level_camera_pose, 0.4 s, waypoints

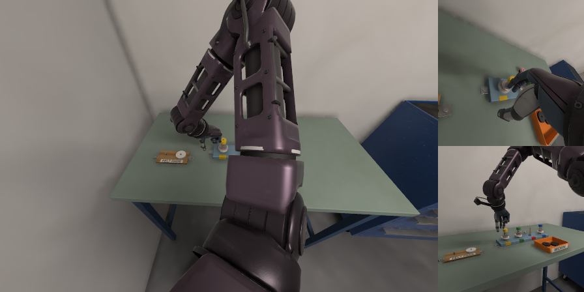R -35 412 406, 0 100 0, 70 0 71, 46, tips 12 9 105, 20 68 105, 5 68 105, -8 34 56, -18 33 50. Base. Head -61 46. Camera 1370, 0 72 69, 100 0 0
R491603352500600500570500571046t500500500i500500500m500500500r500500500l500500500 B500500500 E500500

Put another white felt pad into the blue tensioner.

R471603355500600500531500595047t500499500i500501500r500501499l500500499
